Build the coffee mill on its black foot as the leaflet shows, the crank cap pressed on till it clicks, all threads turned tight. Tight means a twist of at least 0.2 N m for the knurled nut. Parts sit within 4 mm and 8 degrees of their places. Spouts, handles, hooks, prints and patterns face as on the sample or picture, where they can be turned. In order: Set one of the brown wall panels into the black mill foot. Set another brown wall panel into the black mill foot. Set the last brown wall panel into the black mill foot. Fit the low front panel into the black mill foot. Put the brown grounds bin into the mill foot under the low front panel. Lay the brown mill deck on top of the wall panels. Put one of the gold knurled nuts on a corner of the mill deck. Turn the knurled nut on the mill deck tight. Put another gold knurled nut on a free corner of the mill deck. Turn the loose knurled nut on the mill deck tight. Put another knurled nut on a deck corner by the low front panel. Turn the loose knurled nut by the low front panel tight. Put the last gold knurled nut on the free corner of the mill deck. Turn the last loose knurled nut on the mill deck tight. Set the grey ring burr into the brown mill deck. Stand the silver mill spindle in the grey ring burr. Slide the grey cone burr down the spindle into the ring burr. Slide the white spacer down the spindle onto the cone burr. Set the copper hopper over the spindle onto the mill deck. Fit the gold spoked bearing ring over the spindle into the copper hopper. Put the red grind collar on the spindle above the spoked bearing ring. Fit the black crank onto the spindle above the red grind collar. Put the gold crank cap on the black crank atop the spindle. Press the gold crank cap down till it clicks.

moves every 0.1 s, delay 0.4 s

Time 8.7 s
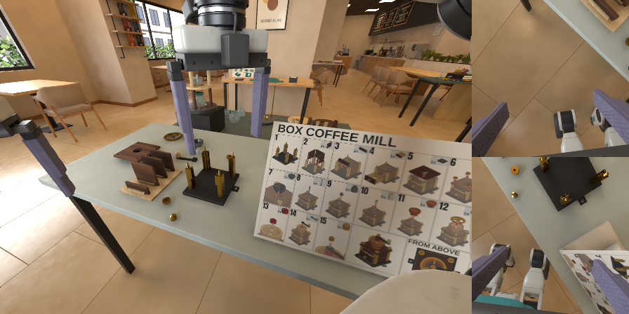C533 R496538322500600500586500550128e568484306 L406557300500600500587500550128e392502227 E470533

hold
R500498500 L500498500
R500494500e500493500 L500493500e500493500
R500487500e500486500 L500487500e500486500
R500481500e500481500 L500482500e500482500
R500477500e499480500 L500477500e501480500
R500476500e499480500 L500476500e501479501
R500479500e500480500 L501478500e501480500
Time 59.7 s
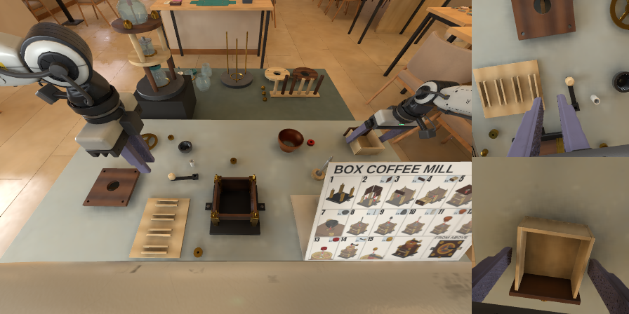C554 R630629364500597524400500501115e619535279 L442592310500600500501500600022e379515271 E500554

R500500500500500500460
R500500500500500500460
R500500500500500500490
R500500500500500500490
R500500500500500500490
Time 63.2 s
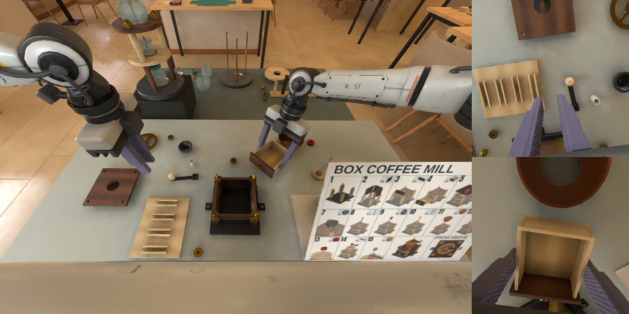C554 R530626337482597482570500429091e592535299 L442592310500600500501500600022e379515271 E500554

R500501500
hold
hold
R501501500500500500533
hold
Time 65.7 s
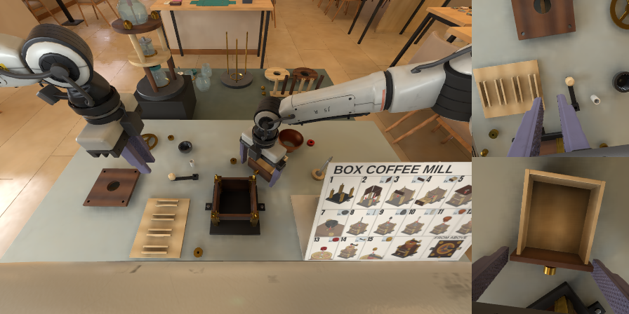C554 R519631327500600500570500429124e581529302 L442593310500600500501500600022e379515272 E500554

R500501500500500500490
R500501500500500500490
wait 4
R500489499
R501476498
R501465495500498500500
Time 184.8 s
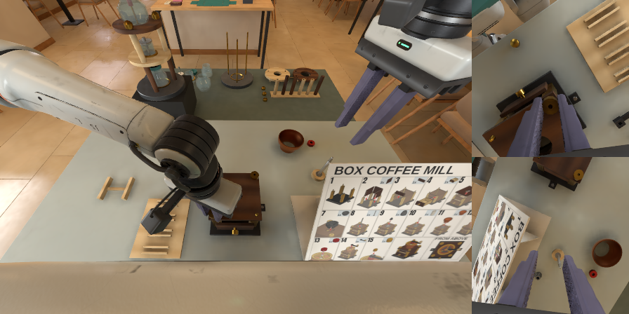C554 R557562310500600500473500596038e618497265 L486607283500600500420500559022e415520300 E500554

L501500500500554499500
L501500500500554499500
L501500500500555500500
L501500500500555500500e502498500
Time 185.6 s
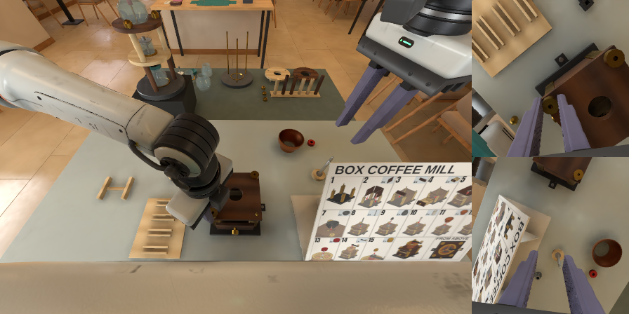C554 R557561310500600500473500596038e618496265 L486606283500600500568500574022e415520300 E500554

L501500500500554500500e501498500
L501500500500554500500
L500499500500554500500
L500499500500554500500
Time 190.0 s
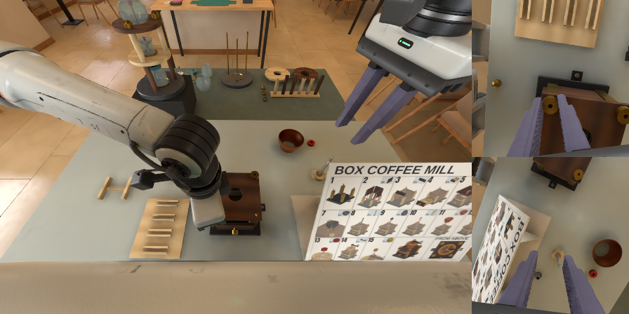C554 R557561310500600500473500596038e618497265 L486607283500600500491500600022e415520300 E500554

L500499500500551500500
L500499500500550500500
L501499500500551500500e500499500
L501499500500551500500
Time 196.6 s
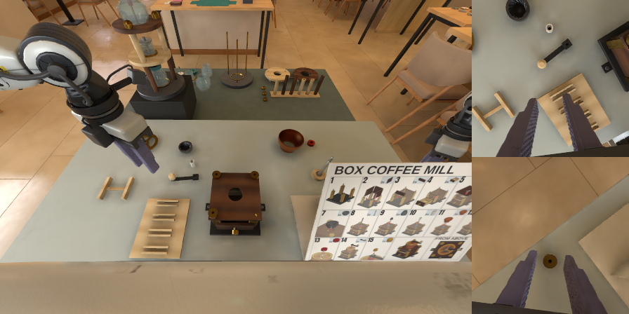C554 R654627321514598486429500430041e629529264 L442592310500600500591500459038e378520272 E500554

hold
R500499501500500500460
R500500500
hold
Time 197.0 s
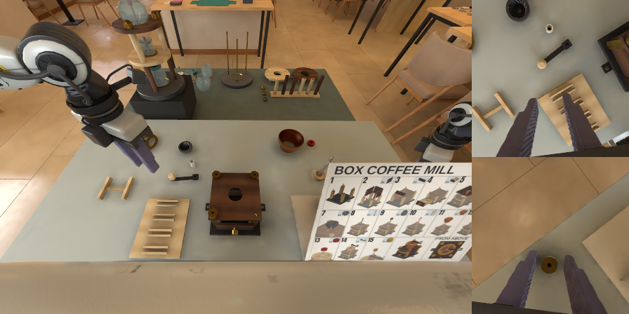C554 R653632321514598486429500430041e628532265 L442592310500600500591500459038e378520272 E500554

Re502503499
hold
hold
hold
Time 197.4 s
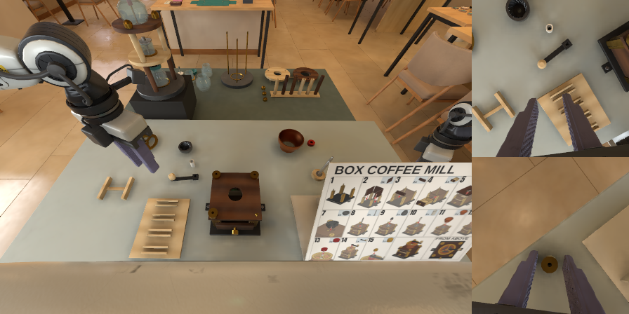C554 R653632321514598486429500430024e628532265 L442592310500600500591500459038e378520272 E500554

hold
R494486503500498500500e503497495
R486472508500496500500e504495493
R473471515500493500500e500493500
R461478520500490500500e495491509
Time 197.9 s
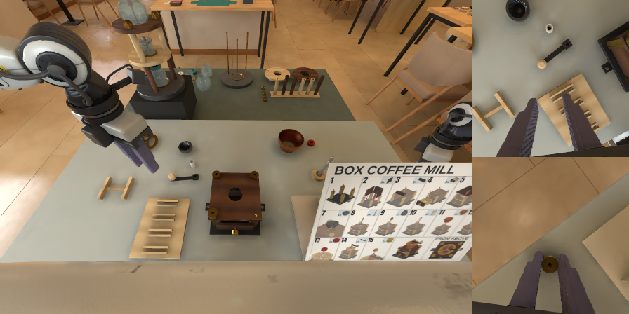C554 R653632321514598486429500430024e629533265 L442592310500600500591500459038e378520272 E500554

R454482522500488500500
R452483521499487500500
R452483519499487501500
R451483517500487501500
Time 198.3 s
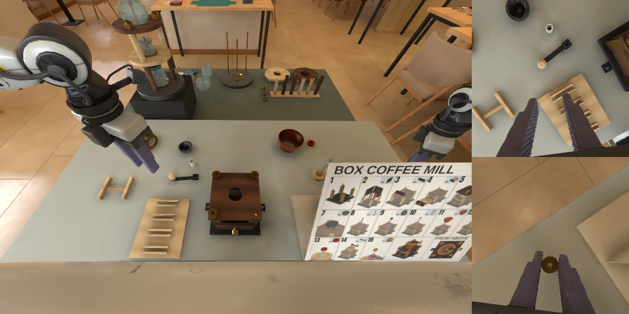C554 R642621327516598488436501423024e629530265 L442592310500600500591500459038e378520272 E500554

R450484514500486500500
R450484511500486500500
R449483508500486501500e487487514
R448483505500485501500
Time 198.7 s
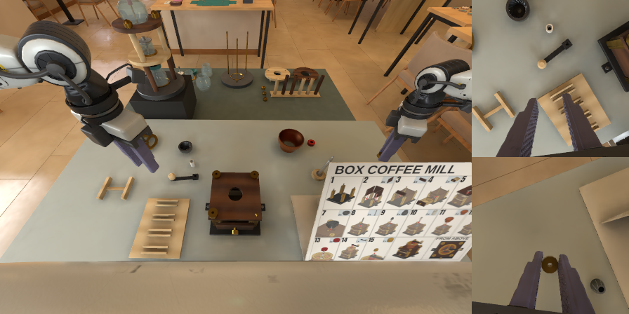C554 R620613336518598491453500412024e624526271 L442592310500600500591500459038e378520272 E500554

R448484502500484501500
R449484499500484501500
R449484495500484500500
R449486490500484500500
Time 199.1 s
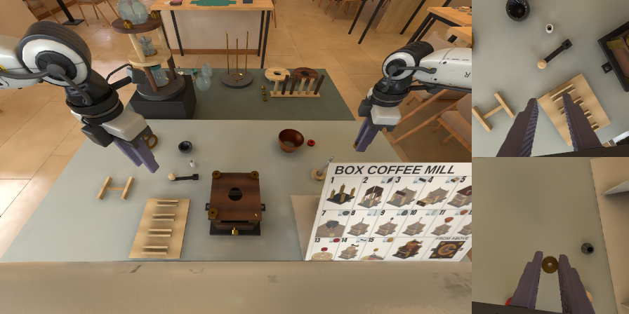C554 R597606339520598495475500403024e618521278 L442592310500600500591500459038e378520272 E500554

R449489486499484501500e484488511
R450491482499484501500
R452492478500484500500
R453493474500484500500
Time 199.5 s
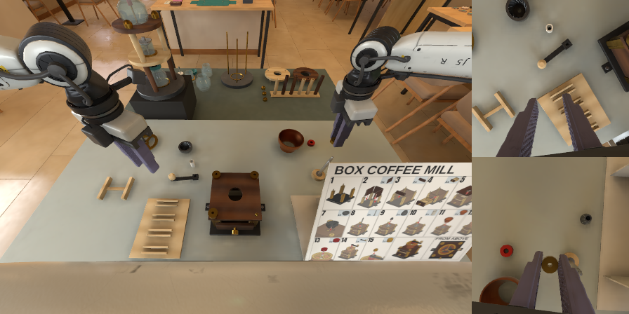C554 R575599337520598501500501400024e612517284 L442592310500600500591500459038e378520272 E500554

R455494471499484501500
R457496468499484501500
R460500465499485501500e479492510
R462504463500485500500
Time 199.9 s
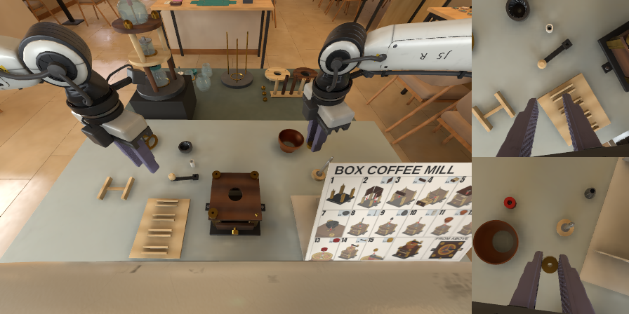C554 R553595327520598506525501403024e604513289 L442592310500600500591500459038e378520272 E500554

R463506461500486500500
R465507459499487501500
R467508457499487501500
R470508457499487501500
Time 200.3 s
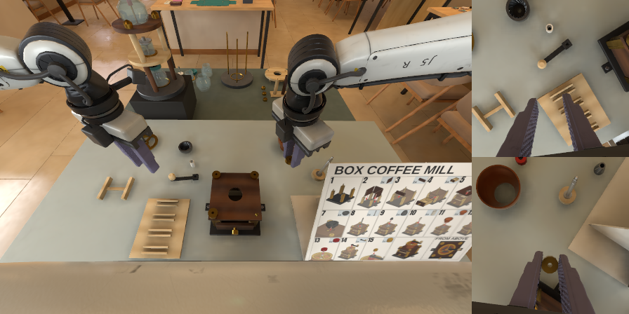C554 R535595312518598510547500412024e594510293 L442592310500600500591500459038e378520272 E500554

R474507461499489500500
R479506468499491500500e469498506
R489504482
R497501494500499501500 L500500500
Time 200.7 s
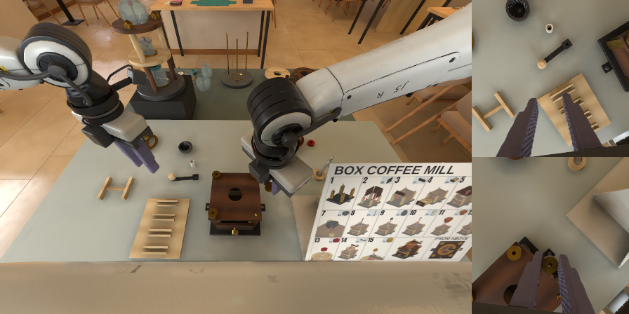C554 R520599293515598513564500424024e580510299 L442592310500600500591500459038e378520272 E500554

hold
hold
hold
hold
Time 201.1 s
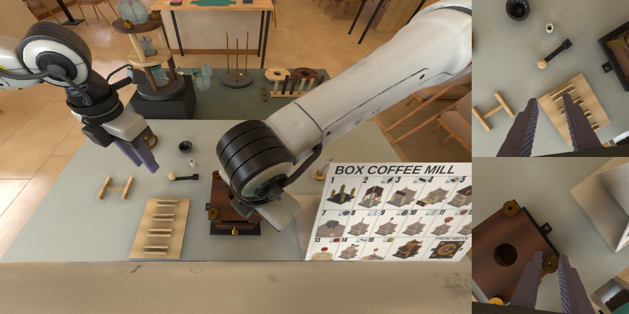C554 R514600284514598514570500429024e571509301 L442592310500600500591500459038e378520272 E500554

R501503500500500499500
R501507499500499499500
R500508499
R500506499
R500506499
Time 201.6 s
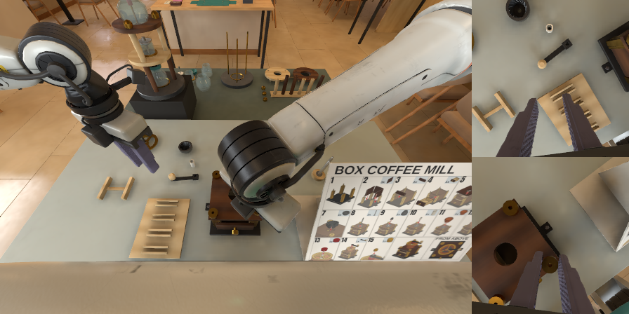C554 R514600284514598514570500429024e571509301 L442592310500600500591500459038e378520272 E500554

R500506499
hold
hold
R500505499
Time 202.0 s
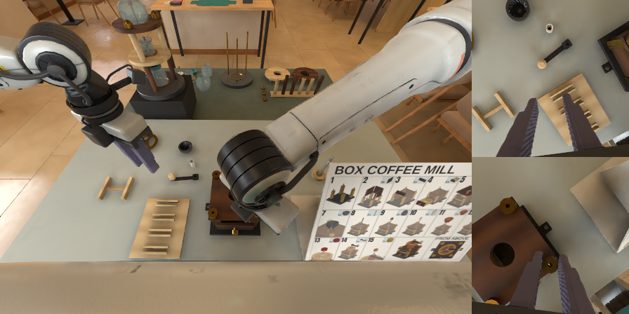C554 R514603284514598514571500430024e570511301 L442592310500600500591500459038e378520272 E500554

hold
R500504499
R500497499
R500490499
R500490500
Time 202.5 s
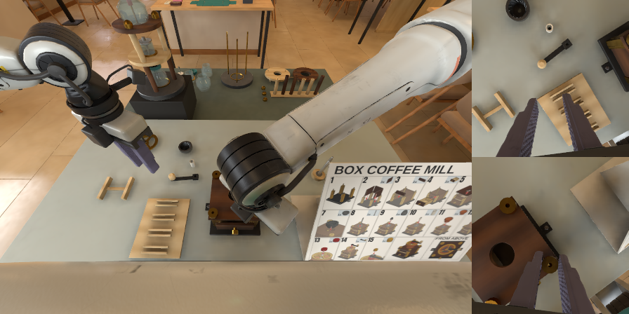C554 R514603284514598515571500430024e569511302 L442592310500600500591500459038e378520272 E500554

hold
hold
hold
R500504500
R500509499
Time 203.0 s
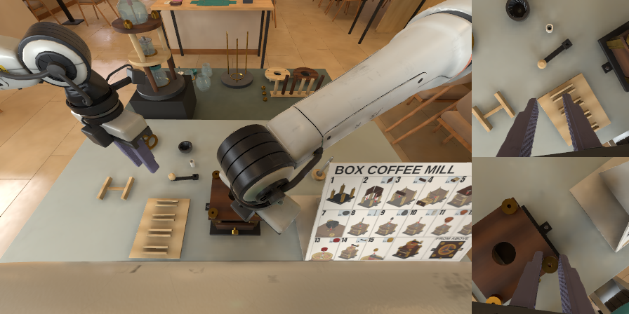C554 R514601284514598514571500430024e570509301 L442592310500600500591500459038e378520272 E500554

R500510499
R499508500
R500505500
hold
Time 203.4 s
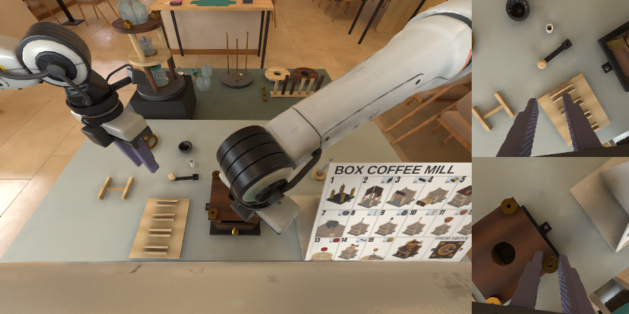C554 R514603283514598514571500430024e570510301 L442592310500600500591500459038e378520272 E500554

hold
R499500500500500500510
hold
hold
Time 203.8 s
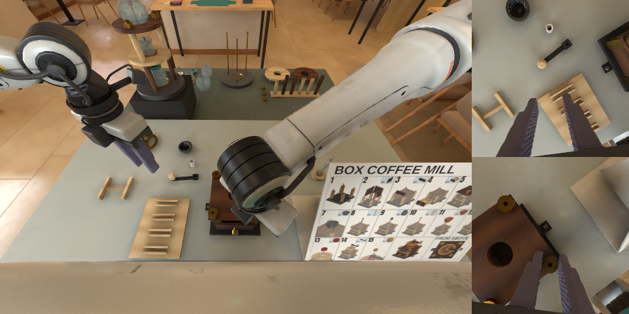C554 R514605283515598514571500430024e569512302 L442592310500600500591500459038e377520272 E500554

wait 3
R500501500498500502500
R499501499494500506500
R499501499491500509500
R499502498491500510500
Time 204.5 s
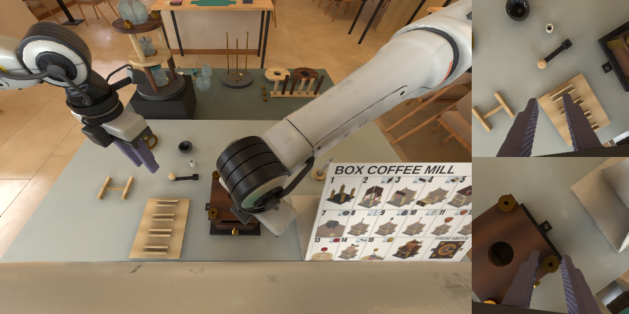C554 R514605283514598514571500430034e569512302 L442592310500600500591500459038e378520272 E500554

R499501498493488507500
R499500499496466503500
R499500500499452500500e502501500
R500500500500447500500
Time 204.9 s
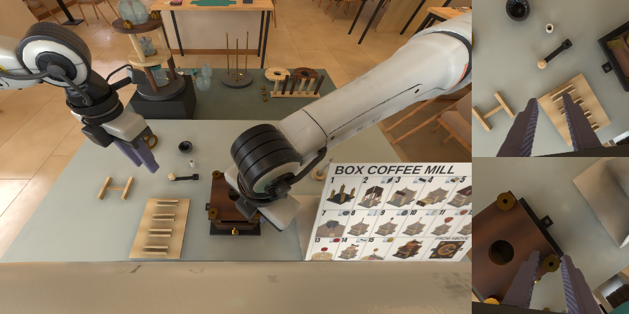C554 R514605283505600505571500430034e581516300 L442592310500600500591500459038e377520272 E500554

R500500500500446500500
R501500500501447500500e499500500
R500500500501447500500
R500500500500446500500
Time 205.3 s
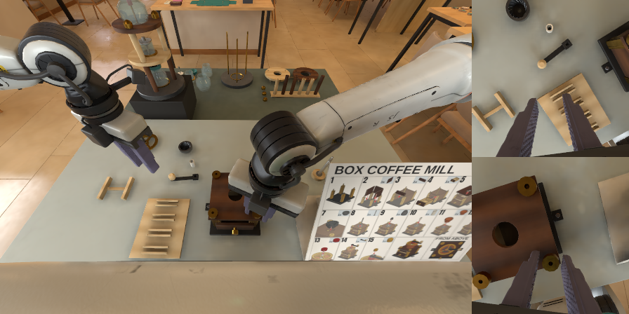C554 R513605283500600500597500476034e584518300 L442592310500600500591500459038e378520272 E500554

R500501500500446500500
R500500500501447500500e499500500
R500500500501447500466
R500500500500447500500
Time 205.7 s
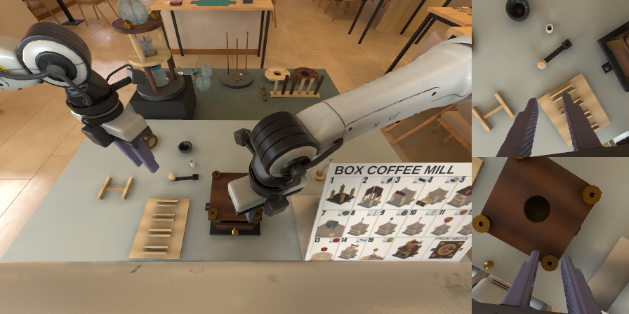C554 R513605283499600500583500555034e585519300 L442592310500600500591500459038e378520272 E500554

R500500500500471500500
R500500500500515500500
R500500501500545499500e497494500
R500500501500554499500
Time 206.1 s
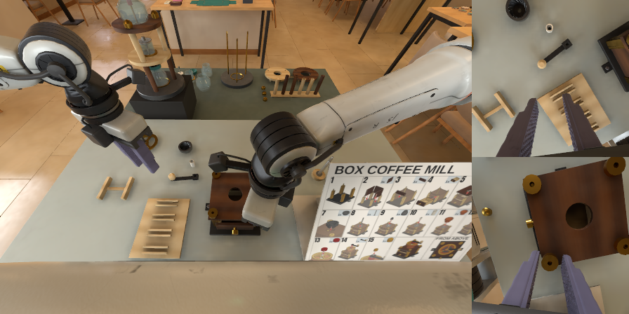C554 R513605283499600500516500599034e585520300 L442592310500600500591500459038e378520272 E500554

R500500501500554500500
R500500501500554500500
R500500501500555500500
R500500501500555500500e500497500
